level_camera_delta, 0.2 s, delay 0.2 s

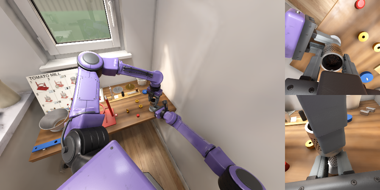R 80 588 469, -52 37 77, 83 0 55, 22. L 80 524 469, 0 100 0, -79 0 62, 47. Head 43 44. Camera 624, 0 70 71, 100 0 0

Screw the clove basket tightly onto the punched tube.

R500500500500500500491 L500500500500583500491 E500500
